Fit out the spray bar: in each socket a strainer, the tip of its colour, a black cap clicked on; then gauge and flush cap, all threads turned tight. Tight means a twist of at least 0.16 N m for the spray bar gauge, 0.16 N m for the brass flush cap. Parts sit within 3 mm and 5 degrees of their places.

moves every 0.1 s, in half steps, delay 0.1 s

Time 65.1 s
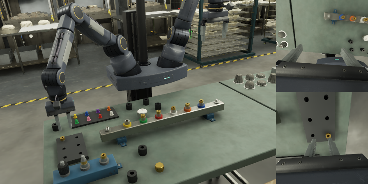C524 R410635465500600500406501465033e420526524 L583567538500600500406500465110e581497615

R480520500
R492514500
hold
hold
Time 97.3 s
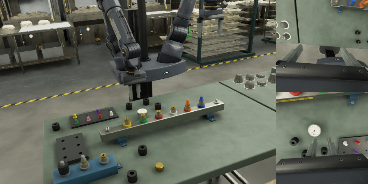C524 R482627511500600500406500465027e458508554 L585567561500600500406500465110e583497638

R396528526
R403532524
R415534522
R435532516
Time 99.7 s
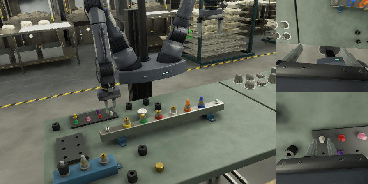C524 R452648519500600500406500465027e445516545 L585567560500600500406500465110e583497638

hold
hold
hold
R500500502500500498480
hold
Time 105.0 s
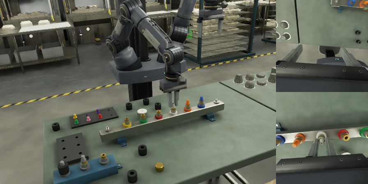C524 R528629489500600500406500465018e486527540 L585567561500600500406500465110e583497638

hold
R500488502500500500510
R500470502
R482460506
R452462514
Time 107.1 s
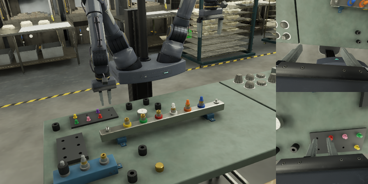C524 R446633511500600499406500465027e439510555 L584567560500600500406500465110e583497638

R463532510
R480526508
R493518505
hold
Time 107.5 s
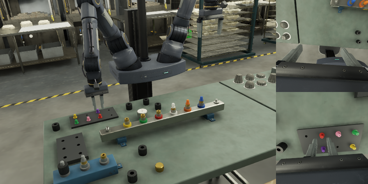C524 R437640513500600500406500465027e435513552 L584567560500600500406500465110e583497638

hold
R500498502
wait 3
R502498502
hold
hold
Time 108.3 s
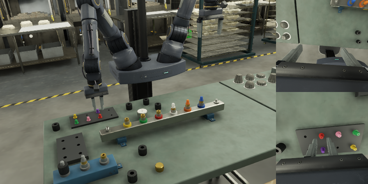C524 R437641513500600500406500465027e436514551 L584567560500600500406500465110e583497638

hold
R502514502
R502530502
R500540502
R500536500
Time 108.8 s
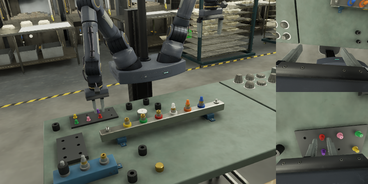C524 R438645513500600500406500465027e436516549 L584567560500600500406500465110e583497638

R500528502
R502518502
R500508502500500500500
hold
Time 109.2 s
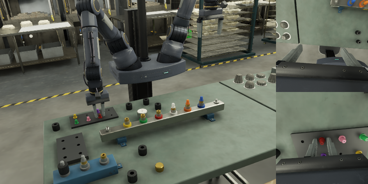C524 R438651513500600500406500465027e436520545 L584567560500600500406500465110e583497638

hold
R502498502500500500480
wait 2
R500498502
hold
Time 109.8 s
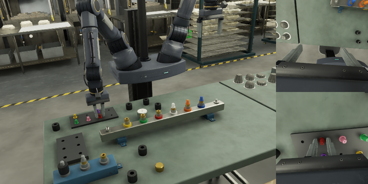C524 R438651513500600500406500465017e436520544 L584567560500600500406500465110e583497638

hold
R500496502
R500480502
R504462499
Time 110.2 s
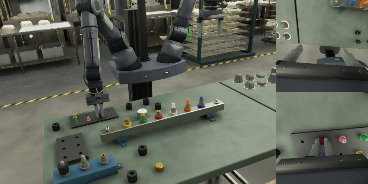C524 R437651513500600500406500465012e436520544 L584567560500600500406500465110e583497638

R524444493
R545434483
R569432474
R585440467
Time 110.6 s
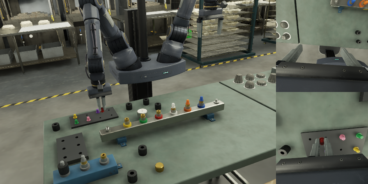C524 R443639511500600500406500465012e438514550 L584567561500600500406500465110e583497638

R598450462
R601458461
R603464459
R603468459
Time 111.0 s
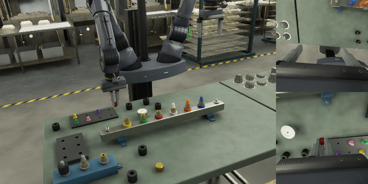C524 R463629503500600500406500465012e447511551 L585567560500600500406500465110e583497638

R601470459
R603472459
R606476458
R605478460
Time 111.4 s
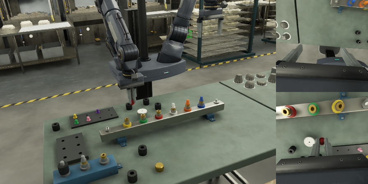C524 R484623494500600500406500465012e458513548 L585567560500600500406500465110e583497638

R594482463
R583484469
R565488473
R554490479
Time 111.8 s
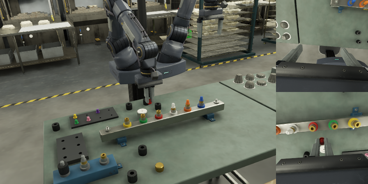C524 R503620486500600500406500465012e469518543 L585567560500600500406500465110e583497638

R538494486
R526496491
R511498496
R502498498
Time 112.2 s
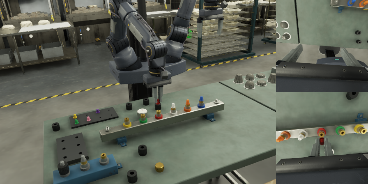C524 R511619483500600500406500465012e475521541 L585567561500600500406500465110e583497638

hold
R498498502
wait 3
R498498502
hold
hold
R498514502
R498530502
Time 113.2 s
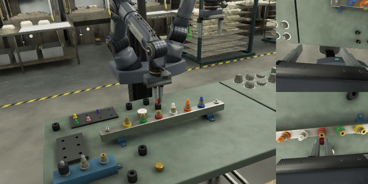C524 R511619483500600500406500465012e475522541 L585567561500600500406500465110e583497638

R498536502
R497532503
R500524502
R500516502
